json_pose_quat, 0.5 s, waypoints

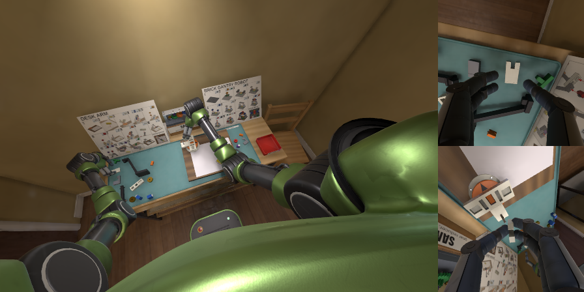R 618 1 167, -22 43 -87, -88 30 37, 2, tips 0 -10 145, 12 9 147, -12 9 147. L 614 485 56, -2 0 -100, 100 10 -2, 42, tips 0 30 146, 12 -29 147, -12 -29 147. Base. Camera 98 -20 891, 47 -17 -87, -33 -94 0
{"right": {"position": [0.618, 0.001, 0.167], "rotation": [0.028, -0.539, 0.804, 0.249], "gripper": 0.002, "thumb": [0.000, -0.010, 0.145], "index": [0.012, 0.009, 0.147], "middle": [-0.012, 0.009, 0.147]}, "left": {"position": [0.614, 0.485, 0.056], "rotation": [0.007, -0.671, -0.741, 0.004], "gripper": 0.042, "thumb": [0.000, 0.030, 0.146], "index": [0.012, -0.029, 0.147], "middle": [-0.012, -0.029, 0.147]}, "base": [0.000, 0.000, 0.000]}

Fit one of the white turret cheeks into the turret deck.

{"right": {"position": [0.640, -0.013, 0.141], "rotation": [-0.089, -0.678, 0.727, -0.056], "gripper": 0.000, "thumb": [0.000, 0.005, 0.138], "index": [0.012, -0.003, 0.141], "middle": [-0.012, -0.004, 0.141]}, "left": {"index": [0.012, -0.030, 0.146]}}
